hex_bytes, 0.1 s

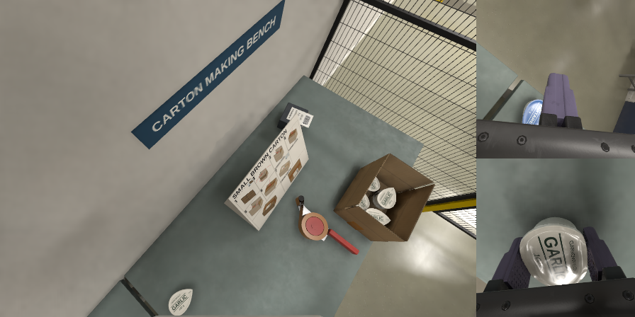R 41 873 -420, 0 100 0, -66 0 75, 61. L 82 669 -576, 58 68 -45, -14 -46 -88, 0. Base. Head 0 69. Camera 1766, 0 93 36, 100 0 0

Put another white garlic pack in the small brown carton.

7838186E08017FF7C95B0800800800800800800FEB800800800800800
